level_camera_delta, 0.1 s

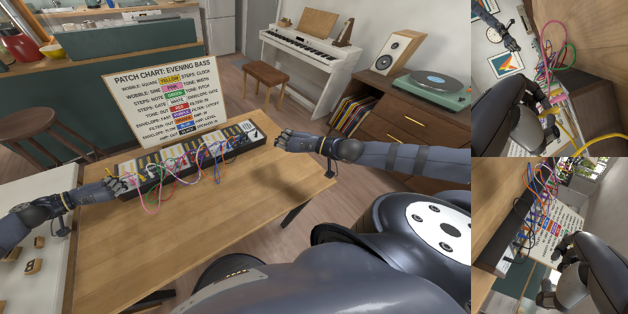R 189 431 447, -26 34 90, -96 -2 -27, 19, tips 17 23 107, 17 71 108, 6 43 75, -10 40 66, -22 39 59. L -428 511 301, 11 38 92, -99 0 12, 1, tips 18 -35 106, 19 -56 107, 6 -45 63, -10 -43 55, -22 -42 50. Base. Camera 605, 0 78 63, 100 0 0

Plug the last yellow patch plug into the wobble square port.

R500500500500500500501t500499500i500500500m500500499r500500500l501500500 L502501501500500500499t501493496i502506497m500500500r500501501l500500500 B500500500
